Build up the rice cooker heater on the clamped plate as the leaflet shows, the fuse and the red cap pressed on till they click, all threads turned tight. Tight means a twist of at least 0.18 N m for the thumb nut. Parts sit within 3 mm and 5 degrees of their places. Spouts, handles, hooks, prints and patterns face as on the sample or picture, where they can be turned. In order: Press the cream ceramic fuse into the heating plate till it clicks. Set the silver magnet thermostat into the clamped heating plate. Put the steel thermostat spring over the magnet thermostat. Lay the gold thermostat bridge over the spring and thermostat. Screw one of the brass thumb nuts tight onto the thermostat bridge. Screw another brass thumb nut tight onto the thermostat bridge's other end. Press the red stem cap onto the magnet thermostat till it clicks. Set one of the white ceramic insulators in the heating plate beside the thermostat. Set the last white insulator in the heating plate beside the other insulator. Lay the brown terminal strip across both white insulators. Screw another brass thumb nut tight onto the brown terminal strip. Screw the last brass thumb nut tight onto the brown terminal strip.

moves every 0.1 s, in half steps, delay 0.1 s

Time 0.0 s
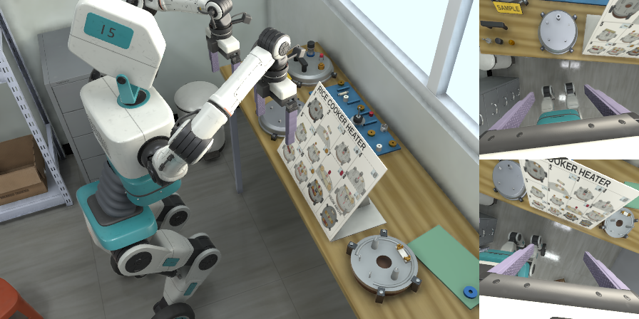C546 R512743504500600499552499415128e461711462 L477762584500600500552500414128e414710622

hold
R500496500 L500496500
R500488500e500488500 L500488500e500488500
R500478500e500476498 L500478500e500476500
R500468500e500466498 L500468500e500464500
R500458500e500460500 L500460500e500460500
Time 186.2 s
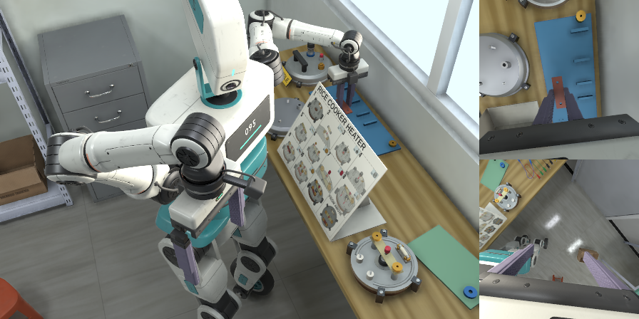C546 R479695376499600500445499416128e419662405 L580808594500600501595500531025e511736622

L527470401e572496494
L529470402e581494489
L529472402e587488482
L528474399
L528476399
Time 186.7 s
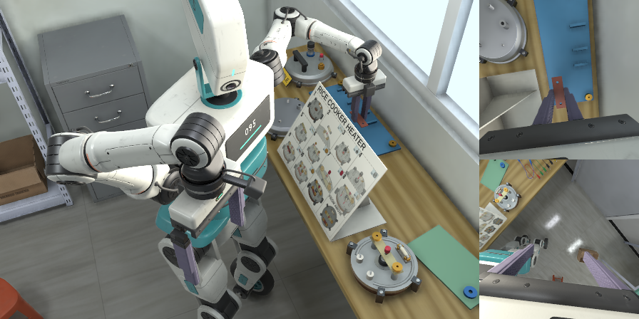C546 R479695376499600500445499416128e419662405 L588800567500600501595500531025e533732619

L528476399
L529476400
L530478398
L528480398
L528480399
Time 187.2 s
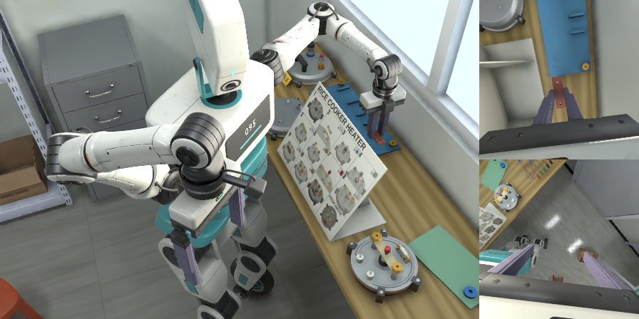C546 R479695376499600500445499416128e419662405 L596794539500600501595500531025e559723604

L528482399
L528482398e565464419
L528484398
L528484398
L525488396
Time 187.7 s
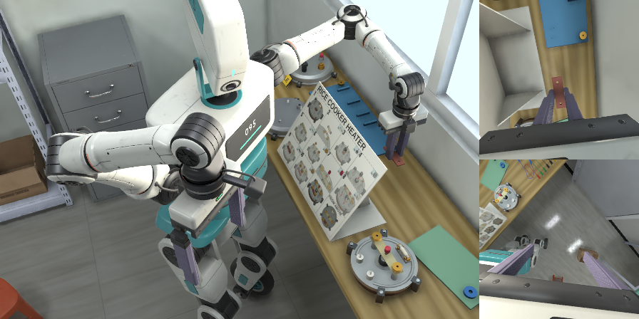C546 R479695376499600500445499416128e419662405 L603789511500600501595500531025e577714581

L520488397
L510490395
L502492394
L491494395e515488405
L480496395e509490405
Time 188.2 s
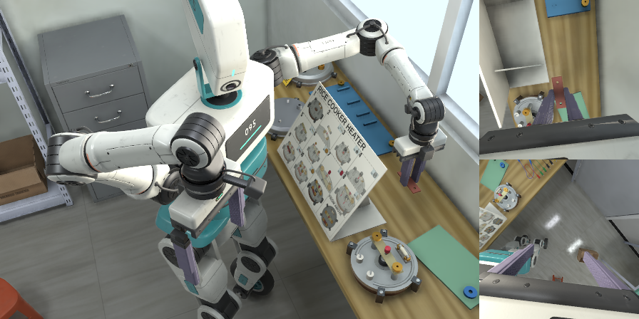C546 R479695376499600499445499416128e419662405 L605787483499600501595500531025e584711554

L468498399e502492411
L455502405
L444506412
L434512419500498500500
L425518426
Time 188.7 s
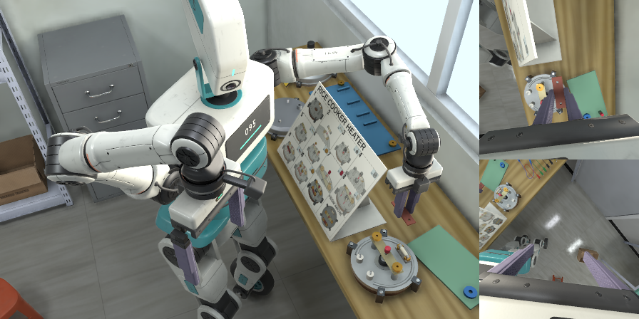C546 R479695376499600500445499416128e419662405 L592788457500600501595500532025e583711530

L420524433
L422534438
L429548445
L442564456
L458572468
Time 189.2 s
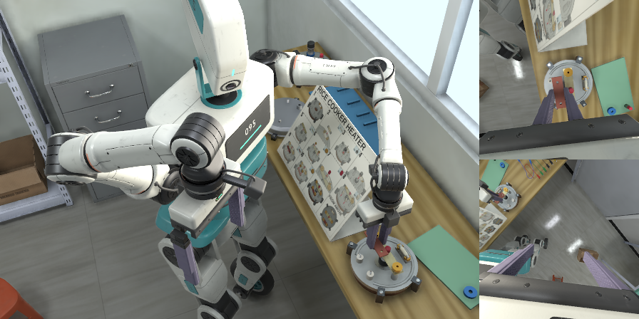C546 R479695376499600500445499416128e419662405 L572800441500600501595499532025e579716513

L479560482
L494540494
L500518500e499502497
L500506500
hold
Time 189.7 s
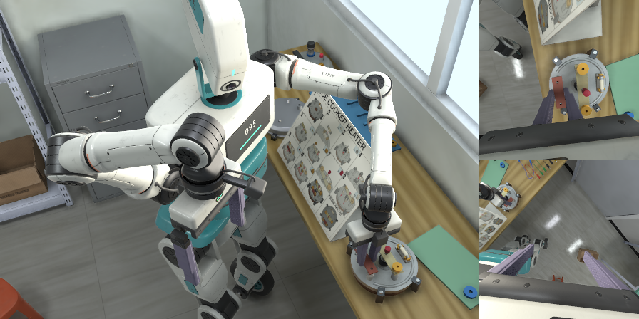C546 R479695376499600500445499416128e419662404 L569809439500600501595500532025e577720510

hold
L499506502501500503500
L499514502
L499520502502500501500
L502520501
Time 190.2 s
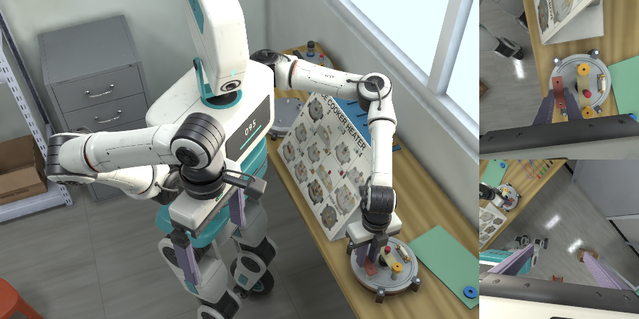C546 R479695376499600500445499416128e419662405 L569812439499600502595501532025e577722509

L500518500
L500516500
hold
hold
L499502502500500500510
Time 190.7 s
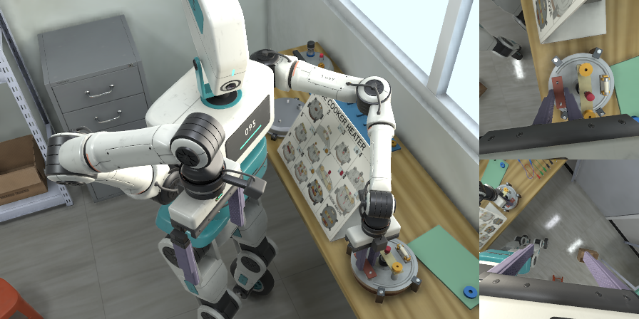C546 R479695376499600500445499416128e419662405 L569815439499600501595500532025e577724509

hold
hold
hold
hold
L501500498
hold
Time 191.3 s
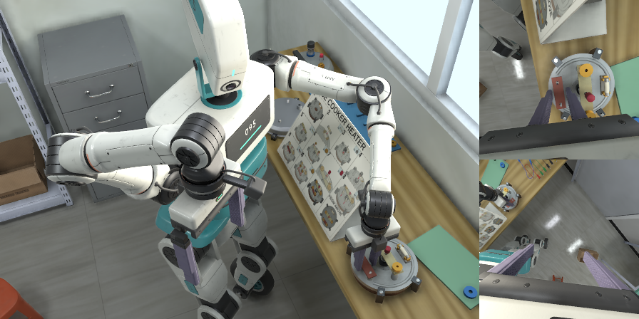C546 R479695376499600500445499416128e419662405 L569815439499600501595500532035e577724509

L500500500
hold
L500498500
L500486500
L500474500
L500480500
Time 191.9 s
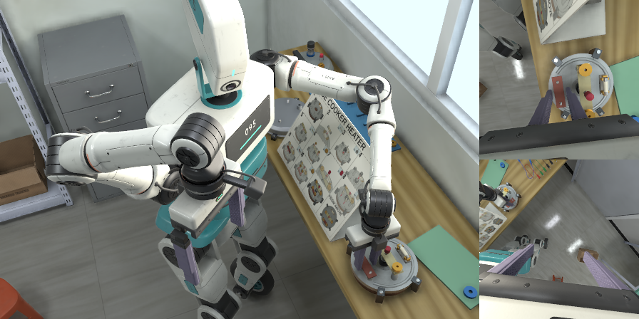C546 R479695376499600500445499416128e419662405 L569812439499600501595500532035e577722509

hold
hold
L502460501500500500540
L509424505500498500540
L537430526500496500540
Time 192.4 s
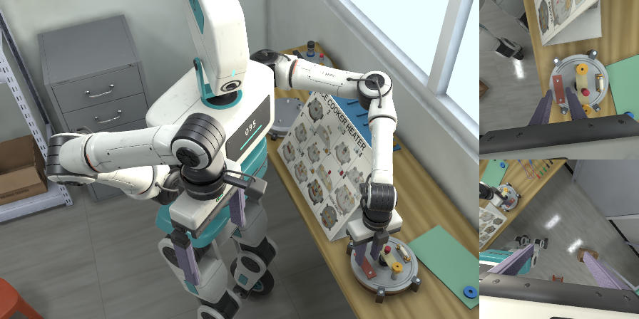C546 R479695376499600500445499416128e419662405 L570803439499600501595500533035e578718511

L568462548502496501540
L585482558500496500540
L587490561500496500540
L586494563500496500534
L585496566500496500500
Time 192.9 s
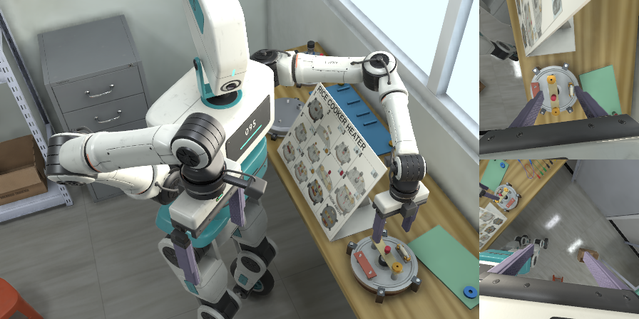C546 R479695376499600500445499416128e419662404 L591797454499600501593501536102e583715527

L581500571502496501500
L574500578
L563500584501496498500e506494566
L555500590
L540502595500498500500
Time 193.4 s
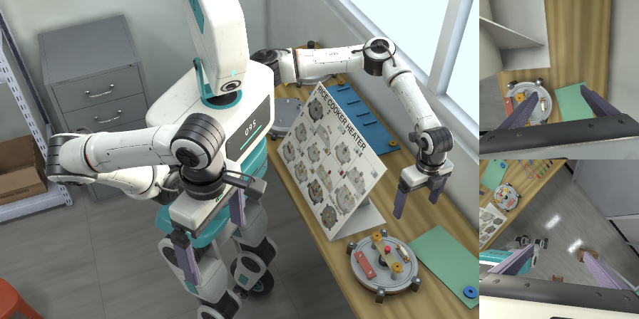C546 R479695376499600500445499416128e419662405 L610797476499600501592500539109e585715545

L529504602500498500500
L515504605500496500500
L503502605
L490502605502498501500
L480504603502496501500
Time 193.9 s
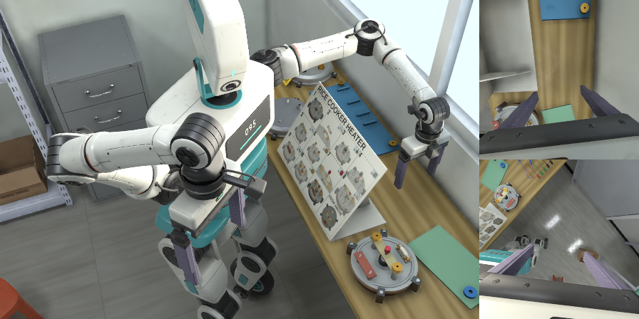C546 R479695376499600500445499416128e419662404 L613797505499600501591501541109e581717571

L474506603
L470506602500498500500e452510591
L468506601500498500500e446512587
L466508600500496500500
L464508602
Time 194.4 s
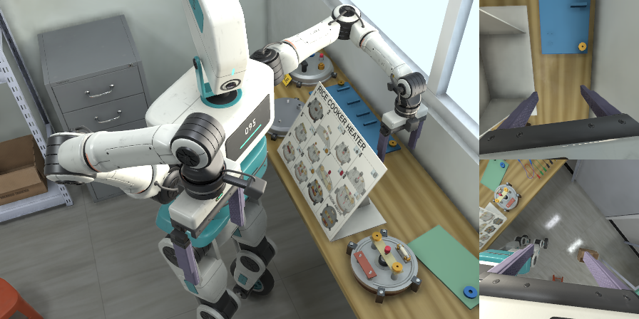C546 R479695376499600500445499416128e419662404 L605799533500600500590500544109e567720597

L465506602502498501500
L466508600502496501500
L466510600
L466510600502498501500e412534551
L466510600502496501500e410538542
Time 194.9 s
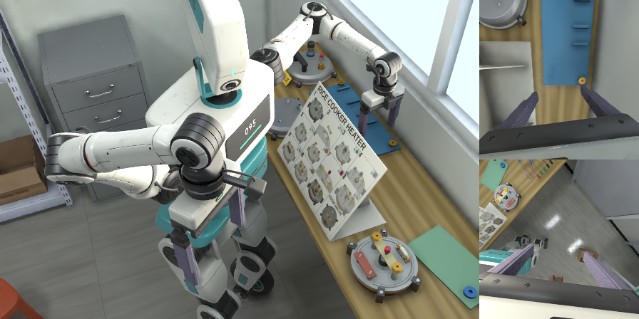C546 R479695376499600500445499416128e419662404 L596801561500600500589500546109e543728615

L466510600
L468510601
L470512602502496501500
L472512602e423518513
L474512603500496500500
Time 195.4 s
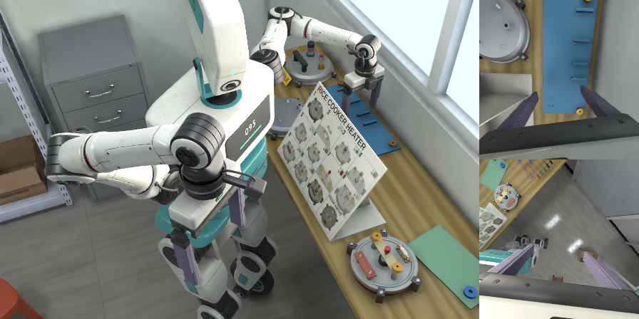C546 R479695376499600500445499416128e419662404 L587804589500600500587500549109e519735622

L474514601
L475516604502496501500e451506501
L480516603e460504500
L484518603500498500500e470500500
L486520603500496500500e481500500
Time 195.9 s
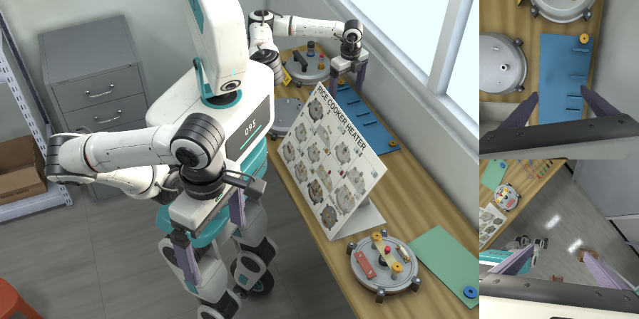C546 R479695376499600500445499416128e419662404 L581809617500600500586500551109e506736622

L490522605e490506499
L491526601502496501500e504506499
L493532595502496501500e515508499
L497534584503496499500
L501532558503496499500
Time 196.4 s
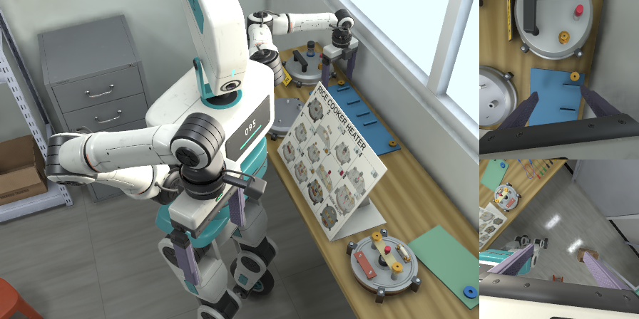C546 R479695376499600500445499416128e419662404 L578816644500600499584501555109e508738622

L500528530
L500516511
hold
hold
L503514499
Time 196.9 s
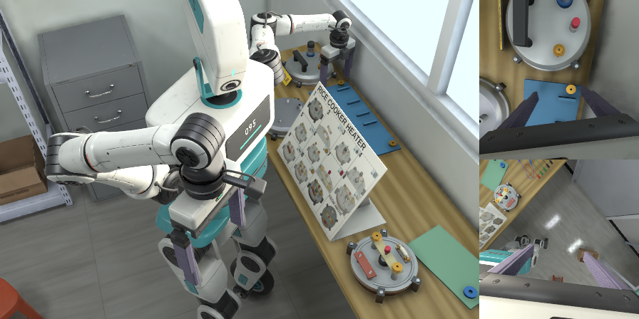C546 R479695376499600500445499416128e419662404 L578820648500600500583500555109e509739622

L503528499
L501528498
L500522500
L500514500
hold
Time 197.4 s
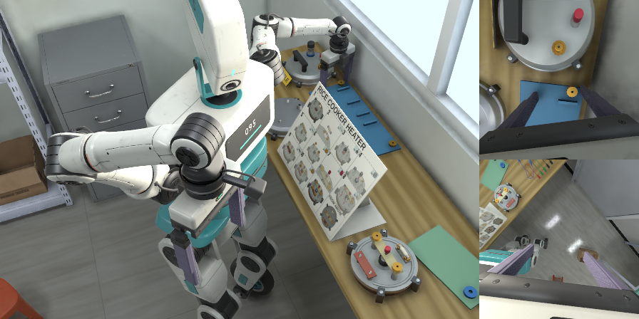C546 R479695376499600500445499416128e419662404 L578826648500600500583500555109e511740621

L500500500
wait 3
L500500500500498500460
L500500500500498500460
L500500500500500500460
L500500500500500500460
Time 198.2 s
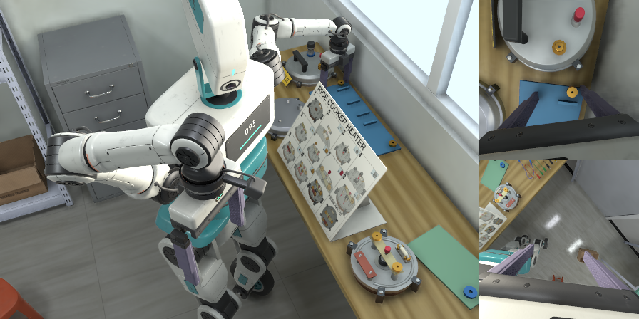C546 R479695376499600500445499416128e419662404 L579826648500600500583500556086e511740621

L500500500500500500460
L500500500500500500460
L500500500500500500460
L500500500500500500472
hold
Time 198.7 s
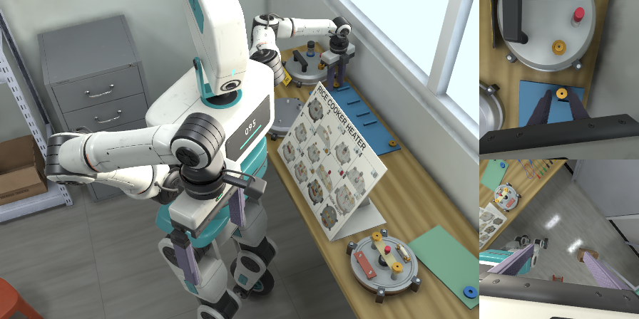C546 R479695376499600500445499416128e419662404 L579826648500600500583500556025e511740621

hold
hold
L500500500500500500496
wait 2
L501486498e492502499
L501472492e491498501
L506458466e487490502
L512450436
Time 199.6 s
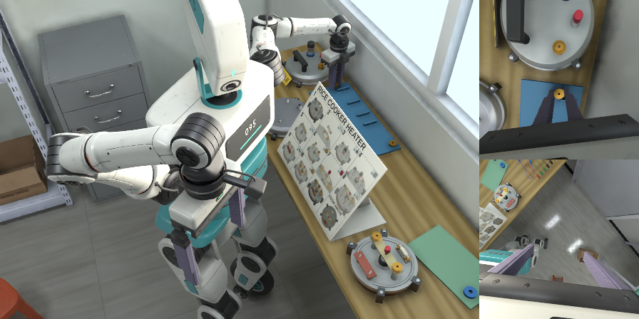C546 R479695376499600500445499416128e419662405 L579822646500600500583500556025e509740622

L513452416
L515460405
L518464402e506500500
L519466400
L517468400
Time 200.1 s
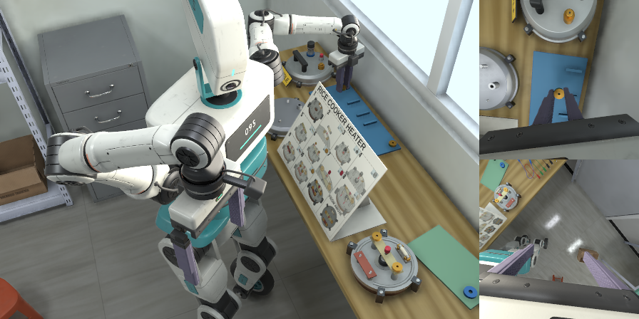C546 R479695376499600500445499416128e419662405 L583811622500600501583499556025e509737622

L517470400
L518474398498494499500e537500498
L518474398498488499500e546502495
L519474399498480499500e553498494
L518476398497472501500e560492492
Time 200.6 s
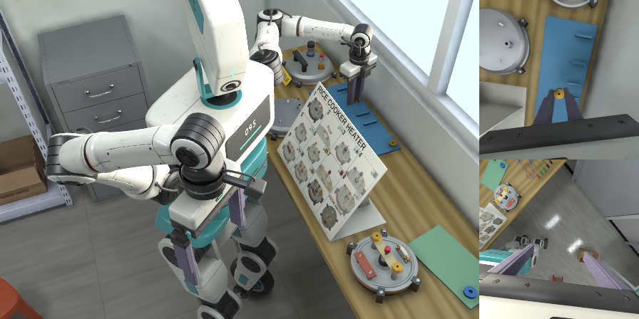C546 R479695376499600500445499416128e419662405 L588803594500600501579499561025e520735621

L518478398497466501500e569490486
L518476398500464500500
L518478396500462500500
L518480396498460499500
L520480397498460499500
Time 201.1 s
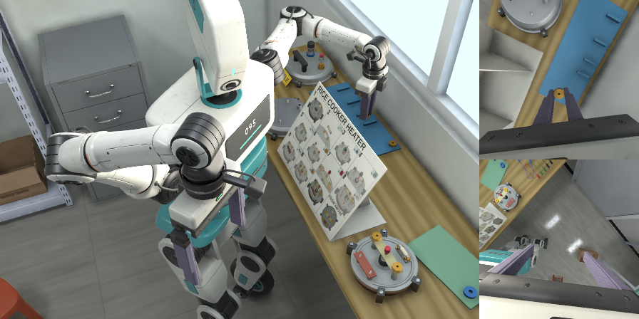C546 R479695376499600500445499416128e419662404 L593797566500600501555499583025e541730616

L518480398498458499500
L518482398498458499500
L518484396498458499500
L518484396500456500500
L518484396498456499500
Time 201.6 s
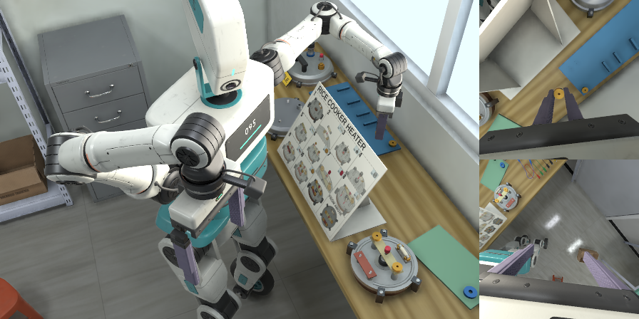C546 R479695376499600500445499416128e419662404 L598792537500600500519500598025e563721600

L518486396498456499500
L518488396498456499500e558468415
L518490396500456500500e551466412
L516490395501456498500
L510492395499456497500
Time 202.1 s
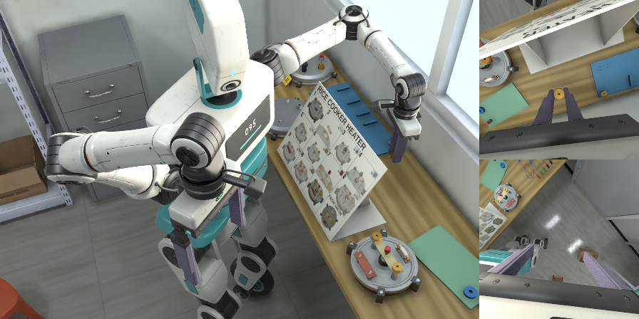C546 R479695376499600500445499416128e419662405 L603788509499600501478499597025e579713576

L504492395498458499500
L495494394498460499500
L487498395498460499500
L475500398498462499500
L463502402500464500500
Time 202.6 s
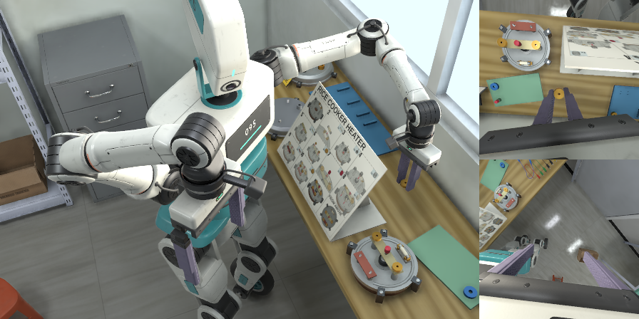C546 R479695376499600500445499416128e419662405 L601787480500600500442499581025e585710550

L450506410500474500500e497490418
L438512418498484499500
L426516427498492499500
L419524437
L418534443
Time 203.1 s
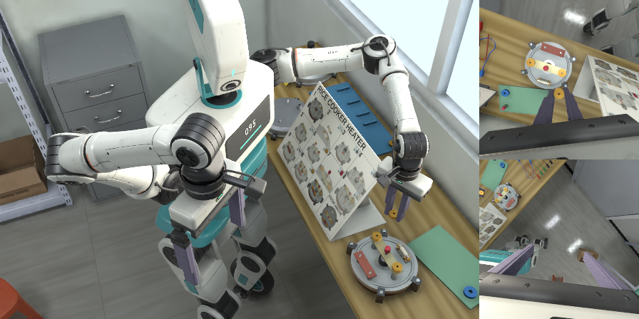C546 R479695376499600500445499416128e419662405 L585790457500600500428500570025e583710529

L422544451
L436558460
L453568470
L474558484
L489540494
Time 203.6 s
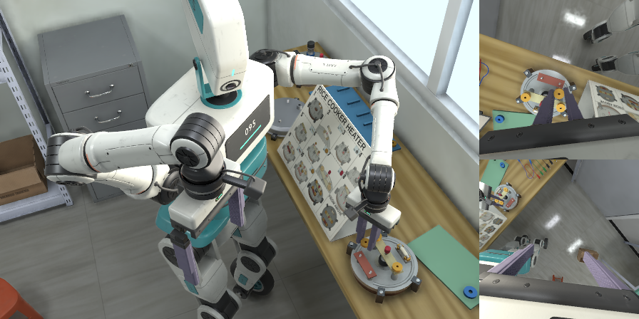C546 R479695376499600500445499416128e419662405 L567805446499600501429499570025e580717516

L498518499
hold
L500500500
hold
hold
L502506501
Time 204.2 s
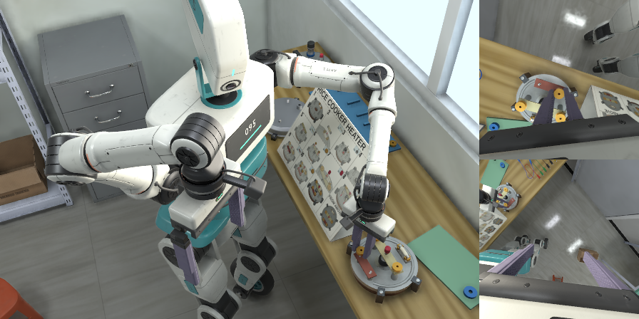C546 R479695376499600500445499416128e419662404 L567809446499600500429500570025e580719516

L502514501
L500518500
L500516500
L500510500
hold
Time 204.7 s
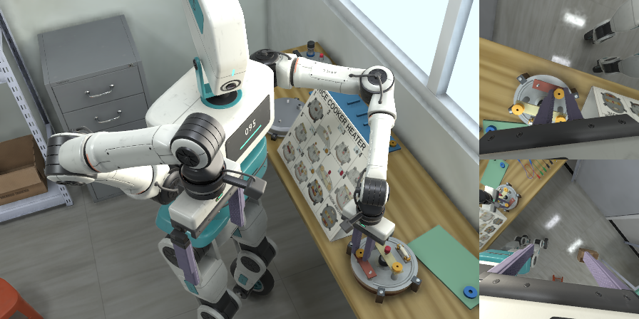C546 R479695376499600500445499416128e419662404 L567812446499600500429499570025e580721516

hold
L500500500498546499500
L501500498498592499500
L501500498500608500500
L501500498500610500500e499500497
L501500498498610499500
